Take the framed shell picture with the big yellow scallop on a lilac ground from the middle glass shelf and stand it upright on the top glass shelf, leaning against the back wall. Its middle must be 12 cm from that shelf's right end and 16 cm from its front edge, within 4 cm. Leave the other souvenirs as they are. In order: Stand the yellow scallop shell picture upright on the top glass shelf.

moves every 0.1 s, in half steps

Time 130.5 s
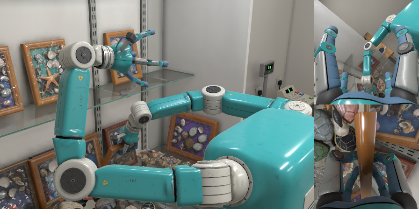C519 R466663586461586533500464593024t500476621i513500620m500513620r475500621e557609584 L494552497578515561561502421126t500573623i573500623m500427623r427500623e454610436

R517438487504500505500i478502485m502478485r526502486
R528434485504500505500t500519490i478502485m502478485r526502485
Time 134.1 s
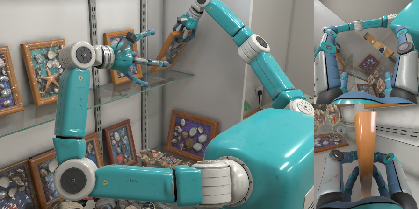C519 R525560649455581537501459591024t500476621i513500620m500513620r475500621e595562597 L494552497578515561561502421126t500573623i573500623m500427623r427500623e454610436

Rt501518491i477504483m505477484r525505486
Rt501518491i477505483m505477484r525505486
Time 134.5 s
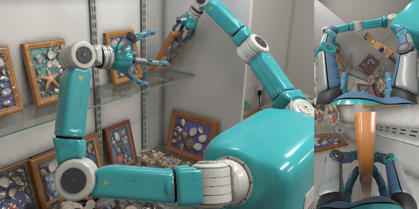C519 R525559649456581538502458591024t500476621i513500620m500513619r475500621e594562596 L494552497578515561561502421126t500573623i573500623m500427623r427500623e454610436

R501496498502500501500t501518491i476505483m505477483r525505486
Rt501518491i476505483m505477483r525505486
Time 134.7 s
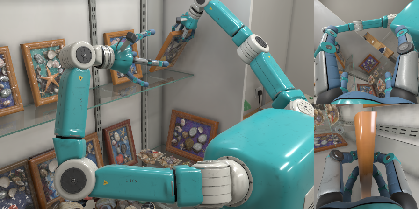C519 R525560649455581538502458591024t500476621i513500620m500513619r475500621e594562596 L494552497578515561561502421126t500573623i573500623m500427623r427500623e454610436

Rt501518491i476505483m505477483r525505486
Rt501518491i476505483m505477483r525505486
R500498500t501518491i476505483m505477483r524505486
R498502503i476505483m505477483r524505486
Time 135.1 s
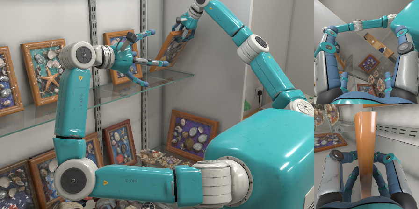C519 R525560649455581538502458591024t500476621i513500620m500513619r475500621e594563596 L494552497578515561561502421126t500573623i573500623m500427623r427500623e454610436

R497504505502500501500i476505483m505476484r524506487
R498504503i476505483m505476484r524506487
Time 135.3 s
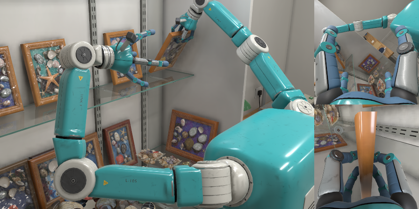C519 R524561650455581539502458591024t500476621i513500620m500513619r475500621e594563596 L494552497578515561561502421126t500573623i573500623m500427623r427500623e454610436

R498504503i476505483m505476484r524506487
R498504503t501517492i476505483m505476483r524506487
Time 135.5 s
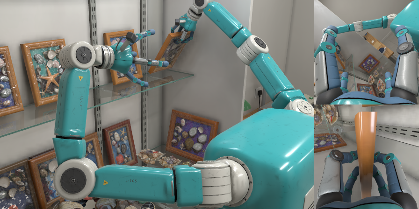C519 R524561650455580539502458591024t500476621i513500620m500513620r475500621e594564597 L494552497578515561561502421126t500573623i573500623m500427623r427500623e454610436

R496504502t501517492i476505483m505476483r524506487
R497504501t501517492i476505483m505476483r524506487
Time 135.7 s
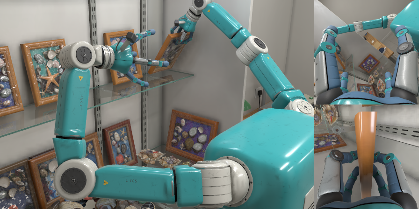C519 R523562651455581539502458591024t500476621i513500620m500513620r475500621e593564597 L494552497578515561561502421126t500573623i573500623m500427623r427500623e454610436

R499506502t501517492i476505483m505476483r524506487
R499506502t501517492i476505483m505476483r524506487
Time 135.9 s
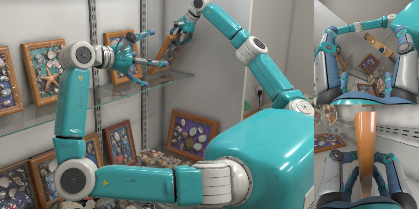C519 R523564651455581539502458591024t500476621i513500620m500513620r475500621e594565598 L494552497578515561561502421126t500573623i573500623m500427623r427500623e454610436

R500506500t501517492i476505483m505476483r524506487
R501506498500500500500t501517492i476505483m505476483r524506487
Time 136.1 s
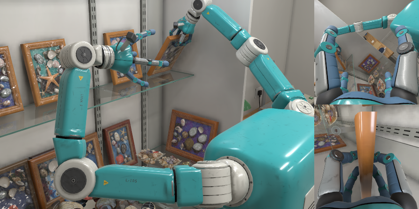C519 R522565652455580539502458591024t500476621i513500620m500513620r475500621e594565598 L494552497578515561561502421126t500573623i573500623m500427623r427500623e454610436

R501506498t501517492i476506483m506476483r524506487
R501506498t501517492i476506483m506476483r524506487
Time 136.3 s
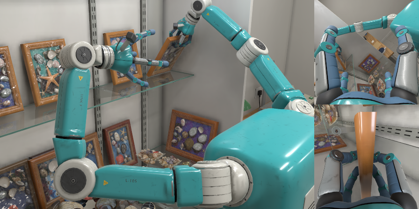C519 R522566652455581539502458591024t500476621i513500620m500513620r475500621e595566599 L494552497578515561561502421126t500573623i573500623m500427623r427500623e454610436

R503496499t501517492i476506483m506476483r524506487
Rt501517492i476506484m506476483r524506487
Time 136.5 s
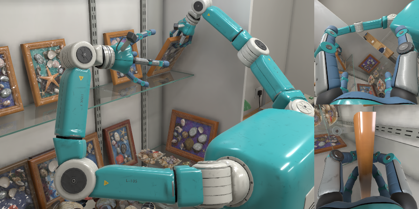C519 R523566652455580539502458591024t500476621i513500620m500513620r475500621e595566599 L495552497578515561561502421126t500573623i573500623m500427623r427500623e454610436

Rt501517492i476506483m506476483r524506487
Rt501517492i476506483m506476483r524506487
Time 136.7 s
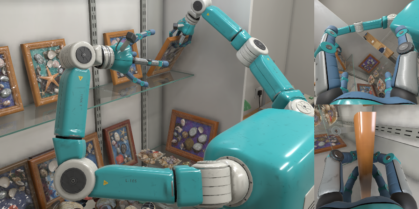C519 R522566652455581539502458591024t500476621i513500620m500513620r475500621e595566599 L494552497578515561561502421126t500573623i573500623m500427623r427500623e454610436

Rt501517492i477506484m506476483r524506487
Rt501517492i477506483m506476483r524507487
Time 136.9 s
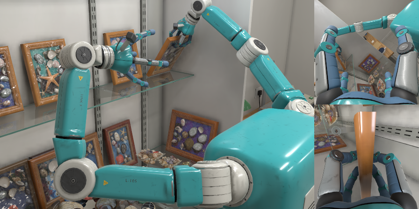C519 R522566652455581539502458591024t500476621i513500620m500513620r475500621e595566599 L494552497578515561561502421126t500573623i573500623m500427623r427500623e454610436

R502496497t501515493i479504485m504478485r521505489
Rt500506498i491502495m502490495r509503497
